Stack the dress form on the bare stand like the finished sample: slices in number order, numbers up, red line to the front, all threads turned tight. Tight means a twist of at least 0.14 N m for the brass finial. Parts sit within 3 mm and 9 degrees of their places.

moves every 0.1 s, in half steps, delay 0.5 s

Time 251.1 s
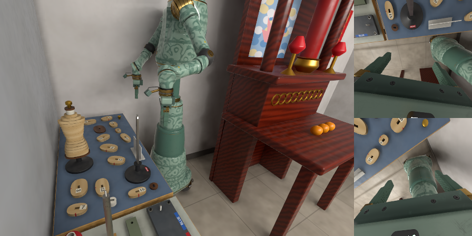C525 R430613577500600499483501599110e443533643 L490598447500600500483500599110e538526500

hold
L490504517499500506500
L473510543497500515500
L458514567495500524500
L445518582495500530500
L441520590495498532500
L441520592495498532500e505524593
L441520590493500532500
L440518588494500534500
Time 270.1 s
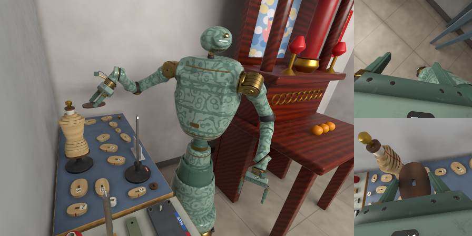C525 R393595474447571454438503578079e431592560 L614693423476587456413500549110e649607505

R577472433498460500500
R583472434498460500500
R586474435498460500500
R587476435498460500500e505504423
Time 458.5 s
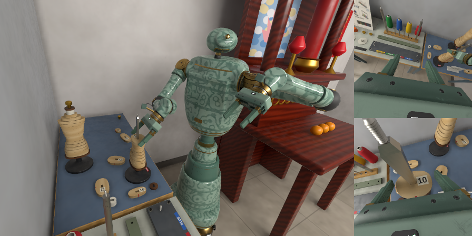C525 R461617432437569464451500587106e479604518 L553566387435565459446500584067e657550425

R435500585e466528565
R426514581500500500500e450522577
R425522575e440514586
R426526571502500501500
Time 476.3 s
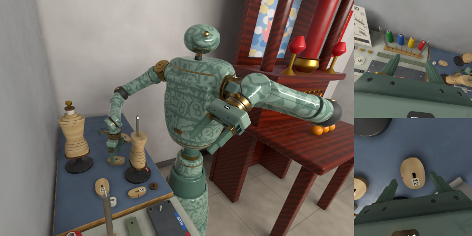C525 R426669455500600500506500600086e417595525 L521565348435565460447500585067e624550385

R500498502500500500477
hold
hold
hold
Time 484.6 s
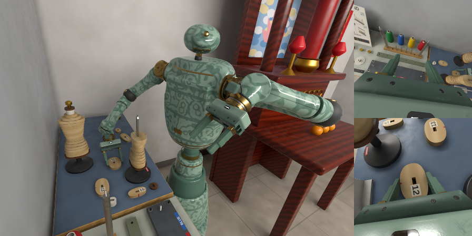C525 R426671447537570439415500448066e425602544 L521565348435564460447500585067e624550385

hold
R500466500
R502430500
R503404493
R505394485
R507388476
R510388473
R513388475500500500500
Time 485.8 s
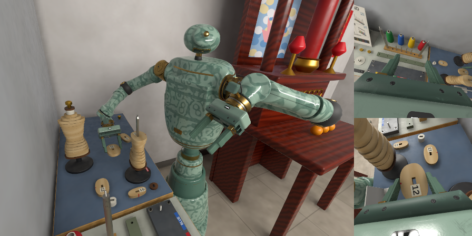C525 R428641443537570439415500448066e417589547 L521565348435564459447500585067e624550385

R526390480
R533394482500500500500
R539394483
R550402484
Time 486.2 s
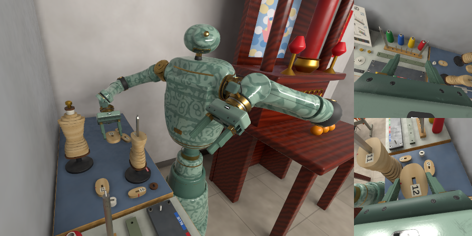C525 R431617438536570439414500448066e412581544 L521565348435564459447500585067e624550385

R563410488
R580426492500500498500
R591446493
R581470496498500499500
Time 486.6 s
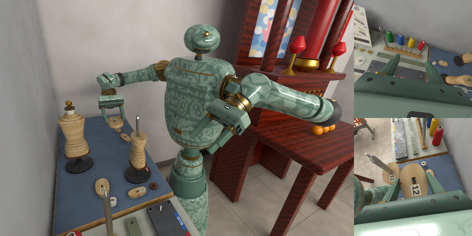C525 R438594433536571439414499449066e408573536 L521565348435564459447500585067e624550385

R566488499
R537496502
R513498501
R502498500500500498500
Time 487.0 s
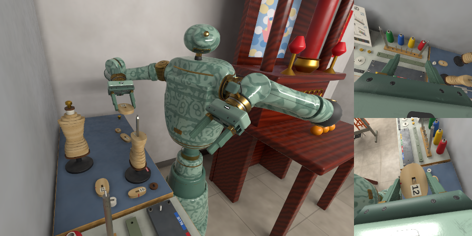C525 R454578431536571439414500449066e406566526 L521565348435564459447500585067e624550385

hold
hold
R500500502
hold
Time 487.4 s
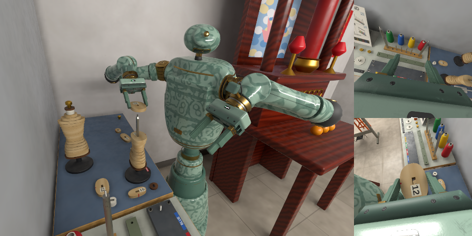C525 R463576431536570438414500449066e406565521 L521565348435564460447500585067e624550385

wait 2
R499516502
R499534504500502500500
R499538504
R501534504
R500532502
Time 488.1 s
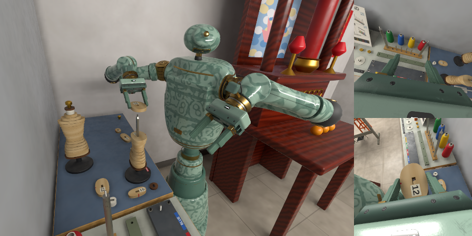C525 R463576431537569438414500449066e406565521 L521565348435564460447500585067e624550385

R500530500
R500534500
R500542502
R500560502
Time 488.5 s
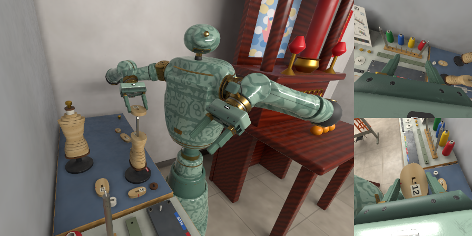C525 R463583431536569438413500450066e407570523 L521565348435564460447500585067e624550385

R500576500
R500578502
R500568502
R500548502
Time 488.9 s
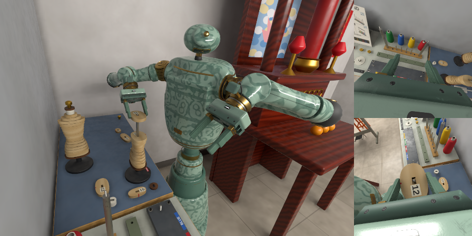C525 R463591431536569438414500450066e408575525 L521565348435564460447500585067e624550385

R500532502500500502516
R500516502
hold
hold
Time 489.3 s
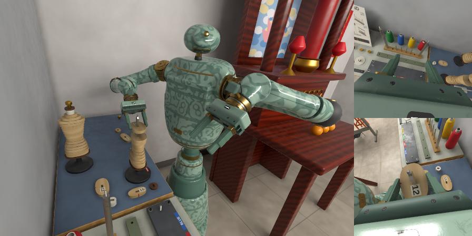C525 R463606431536569438414500450066e411584529 L521565348435565460447500585067e624550385

hold
hold
R484476526500494500500
R469452552502492500500
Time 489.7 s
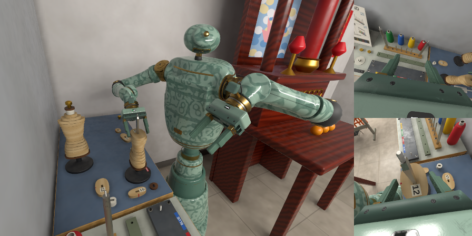C525 R463612432536570438414500450082e412586530 L521565348435564460447500585067e624550385

R461450552505500503500
R460462538507514504500
R458478514510528506500
R455492494512538507497
R455502482514544507500
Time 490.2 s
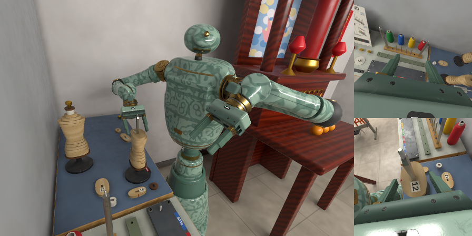C525 R460607437538570439415500447082e410580536 L521566348435564460447500585067e624550385

R454504480514544507500
R456506477513544505500
R455508473515544505500
R457508473515544503500
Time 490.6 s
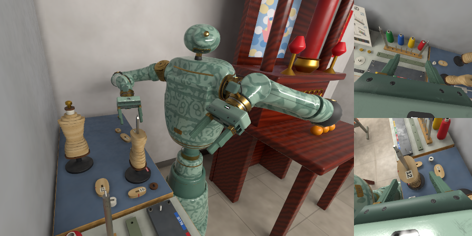C525 R451602441523576439407499464079e409574540 L521565348435564459447500585067e624550385

R457508473513544503500
R459510473513544501500
R461510472514544499500
R463512474514546499500
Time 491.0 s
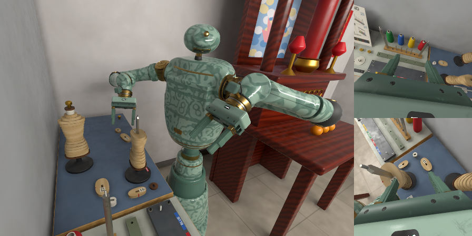C525 R441604436501583444400498496079e407572530 L521565348435564459447500585067e624550385

R465512473514546497500
R469512472513544495500
R471512474513542495500
R472512476511544495500
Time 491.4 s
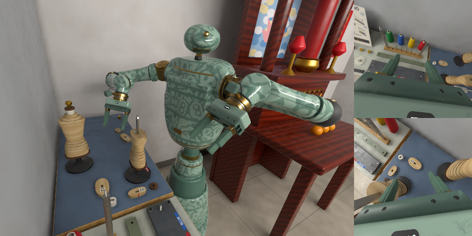C525 R432606430484588455404497528079e407570518 L521565348435564459447500585067e624550385

R474514475511544493500
R478514476510544491500
R480514476508544490500
R482516477508542490500
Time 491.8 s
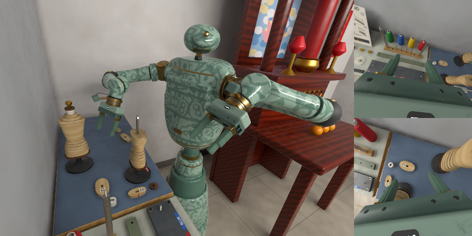C525 R424609424475593472419496558079e409567505 L521565348435564459447500585067e624550385

R484518477507542488500
R489518478506544488500
R491520479506544488500
R493520479503542487500
